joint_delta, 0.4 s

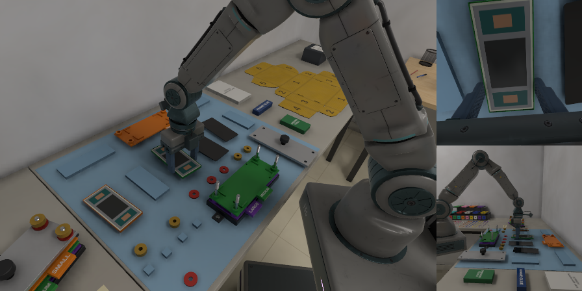R joints 17 34 -6 110 6 36 14, 508 -176 29, 0 0 -100, -65 -76 0, 71. Torso joints 471. Base. Camera 412 360 543, 0 -77 -63, -99 -7 9

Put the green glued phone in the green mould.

R431416429594539497706494
